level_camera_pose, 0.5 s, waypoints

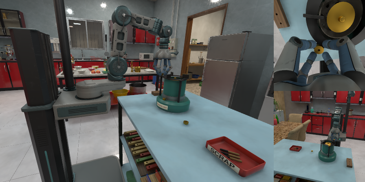R 177 137 898, 0 100 0, -55 0 -83, 30, tips 0 -24 157, 25 0 157, 0 25 156, -24 0 157. Base. Camera 374, 1 29 96, 100 -2 0
R544534474500600500445500417030t500500500i500500500m500500500r500500500 B500500500

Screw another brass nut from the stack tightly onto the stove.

R544534475500600500546500411035t500497501i502500500m500502501r497500500
